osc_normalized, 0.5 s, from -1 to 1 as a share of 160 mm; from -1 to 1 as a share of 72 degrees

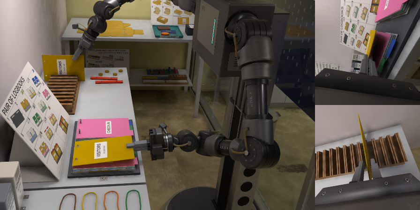R 660 -467 994, 57 -5 -82, -7 -100 1, 20. L 469 256 907, 99 -6 -9, -9 1 -100, 1. Base. Camera 613 1293 1616, -20 -87 -46, -98 20 5

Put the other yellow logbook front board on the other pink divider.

[0.000, 0.000, 0.000, 0.000, 0.000, 0.000, 1.00, 0.008, -0.005, -0.047, 0.000, 0.000, 0.000, 0.99, 0.000, 0.000, 0.000]
